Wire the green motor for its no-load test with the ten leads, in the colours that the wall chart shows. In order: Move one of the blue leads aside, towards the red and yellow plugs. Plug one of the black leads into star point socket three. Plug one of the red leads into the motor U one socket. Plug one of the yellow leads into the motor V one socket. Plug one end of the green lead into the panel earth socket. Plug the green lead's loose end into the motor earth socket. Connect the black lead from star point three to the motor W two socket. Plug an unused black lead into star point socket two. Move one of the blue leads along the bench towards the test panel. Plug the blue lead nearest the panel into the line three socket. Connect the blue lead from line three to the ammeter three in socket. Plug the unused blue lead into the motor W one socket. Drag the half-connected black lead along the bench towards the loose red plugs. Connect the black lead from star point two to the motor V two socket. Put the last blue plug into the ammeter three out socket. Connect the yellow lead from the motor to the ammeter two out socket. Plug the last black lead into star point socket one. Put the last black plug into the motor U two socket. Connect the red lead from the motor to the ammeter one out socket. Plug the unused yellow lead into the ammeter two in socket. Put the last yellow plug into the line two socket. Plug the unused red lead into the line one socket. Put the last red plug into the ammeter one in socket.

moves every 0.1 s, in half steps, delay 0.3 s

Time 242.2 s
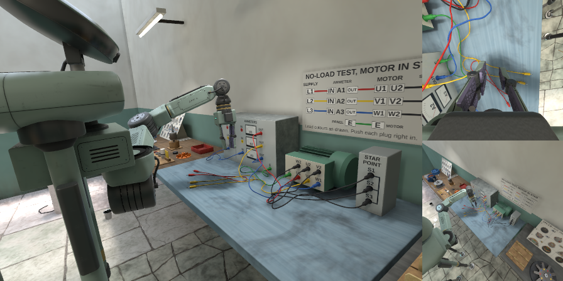C513 R508559484505599487405500469026e423530472

R466518471498558500500e476498494
R468516471498558500500e475494492
R468518469498558500500e475492490
R468518469499558502500e478504495
R466518469500560502500e476502494
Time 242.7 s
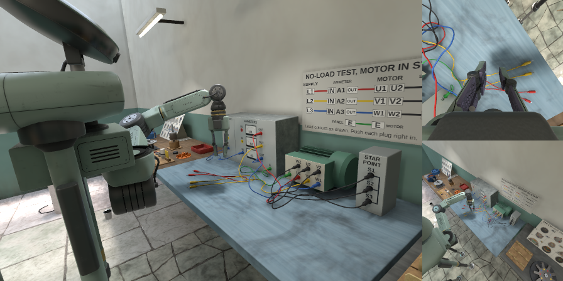C513 R498564475497599486403500524026e416530470

R466518469498560500500e472494488
R466518469498558500500e475504492
R468518469498558500500e479516497
R466518471498558500500e475500490
R466518471500556502500e474496488
